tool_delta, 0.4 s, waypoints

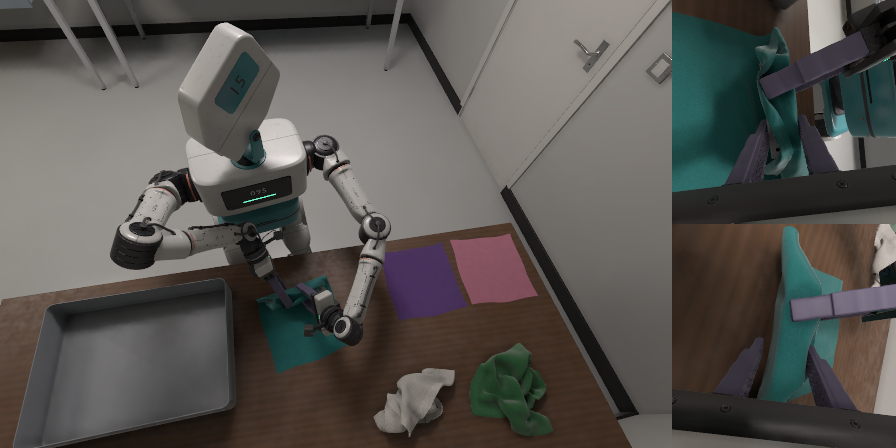R -95 1048 342, 47 73 -49, 26 -64 -72, 56. L -43 1038 355, -51 62 60, -22 -77 61, 38. Base. Camera 1888, 5 86 51, 100 -6 0

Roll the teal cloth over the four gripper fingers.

R501504500500500500492 L500501500500500500492 B500500500
